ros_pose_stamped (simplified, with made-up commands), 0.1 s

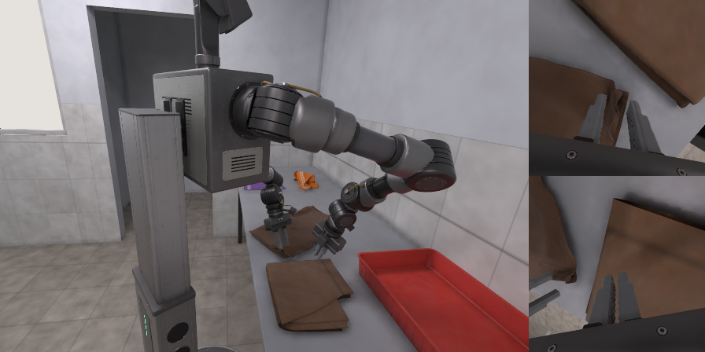R 389 -181 86, -1 34 -94, 3 -94 -34, 6. L 361 -23 57, 1 -40 -92, -100 -2 0, 27. Base. Camera -292 -658 638, 61 73 -30, 77 -63 4
right_pose: {position: {x: 0.3885, y: -0.1805, z: 0.0861}, orientation: {x: -0.985, y: -0.015, z: 0.002, w: 0.175}}
right_gripper: {position: 0.0062}
left_pose: {position: {x: 0.3613, y: -0.0232, z: 0.0567}, orientation: {x: 0.700, y: -0.684, z: 0.149, w: 0.142}}
left_gripper: {position: 0.0271}
base: {forward: 0.0000, left: 0.0000, turn_left: 0.000}

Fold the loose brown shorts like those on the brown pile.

right_pose: {position: {x: 0.3882, y: -0.1803, z: 0.0863}, orientation: {x: -0.985, y: -0.014, z: 0.002, w: 0.175}}
right_gripper: {position: 0.0081}
left_pose: {position: {x: 0.3613, y: -0.0246, z: 0.0526}, orientation: {x: 0.700, y: -0.684, z: 0.149, w: 0.142}}
base: {forward: -0.0001, left: 0.0000, turn_left: 0.000}
